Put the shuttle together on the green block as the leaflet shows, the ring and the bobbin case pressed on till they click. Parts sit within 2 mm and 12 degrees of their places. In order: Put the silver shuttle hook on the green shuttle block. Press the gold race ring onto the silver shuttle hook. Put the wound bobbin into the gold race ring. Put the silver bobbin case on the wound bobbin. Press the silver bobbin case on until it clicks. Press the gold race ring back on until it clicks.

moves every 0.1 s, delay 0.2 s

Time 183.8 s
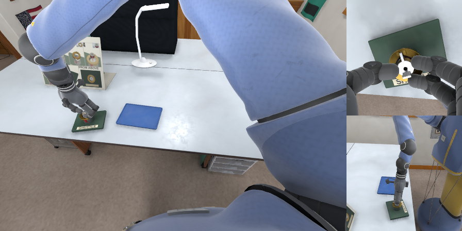C550 R392635368487599510597515480014t500481659i515519660m485516660e499494364

hold
R499499499497499496500
R499499500494499493500
R497500500493500491500t500511494
R498501500494500492500
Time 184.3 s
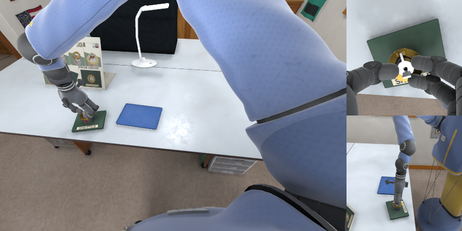C550 R392635368491599505598510481014t500481659i515519660m485516660e496495363

R499503499497500495500i500488493
R500504499499500498500
R500504499
R500504499
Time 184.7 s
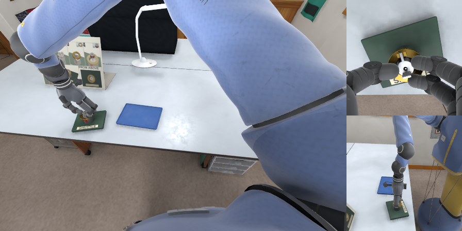C550 R392636368499600500598501480014t500481659i515519660m485516660e491497361

R501505499t500513493i500487493m500491496
R501507499t500514492i500486493m500490495
R500508499m500489495
R500509499i500487494m500489494
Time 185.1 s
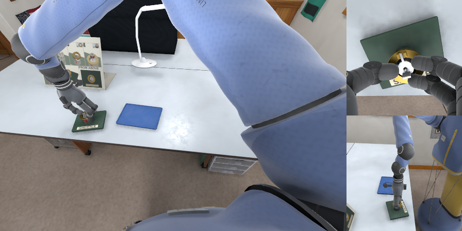C549 R392637368499600500598501480015t500481658i515519660m485516660e490498362

Rt500515492
R500509499
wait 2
R500510499
hold
R501511499
hold
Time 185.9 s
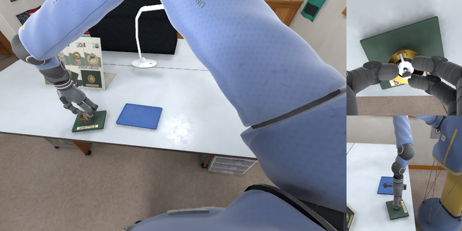C549 R391637369499600500598501480015t500481658i515519659m485517659e489498362

R500512499
hold
hold
R501512499e496506501
R501513499
R501514499
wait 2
